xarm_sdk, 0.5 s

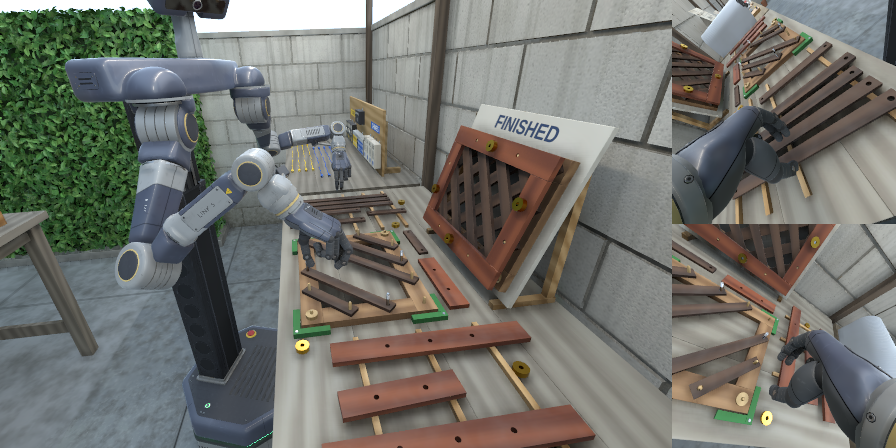R 438 -285 172, 0 1 -100, 99 17 0, 41, tips 15 19 125, 24 74 125, 6 75 125, -10 40 66, -22 39 59. L 307 463 82, 0 0 -100, -33 94 1, 40, tips 15 -19 125, 23 -74 125, 6 -74 125, -10 -40 66, -21 -39 59. Base. Camera 599 -843 536, -21 88 -43, 98 21 -4
right.set_servo_cartesian([438.4, -285.0, 172.5, 179.7, -0.3, 99.9])
right.set_gripper_position(360)
right.move_thumb(15.4, 18.7, 124.7)
right.move_index(24.0, 74.2, 125.5)
right.move_middle(6.4, 74.6, 125.0)
right.move_ring(-10.1, 40.2, 66.1)
right.move_little(-21.7, 39.4, 59.2)
left.set_servo_cartesian([306.7, 462.7, 81.7, 179.7, -0.1, -160.6])
left.set_gripper_position(353)
left.move_thumb(15.1, -19.3, 124.7)
left.move_index(23.3, -74.1, 125.1)
left.move_middle(5.9, -74.3, 125.3)
left.move_ring(-10.2, -40.1, 66.2)
left.move_little(-21.3, -39.3, 59.3)
base.move(0.0, 0.0, 0.0)

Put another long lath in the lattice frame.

right.move_thumb(15.5, 19.5, 124.6)
right.move_index(24.0, 73.8, 125.5)
right.move_middle(6.4, 73.9, 125.5)
right.move_ring(-9.8, 40.8, 65.8)
right.move_little(-21.4, 38.6, 58.8)
left.set_servo_cartesian([306.1, 460.5, 27.8, 180.0, 0.1, -160.7])
left.move_thumb(15.3, -19.7, 124.8)
left.move_index(23.8, -73.4, 125.0)
left.move_middle(5.8, -73.7, 125.3)
left.move_ring(-10.3, -40.2, 65.5)
left.move_little(-21.6, -39.3, 58.6)
base.move(0.1, -0.2, 0.0)
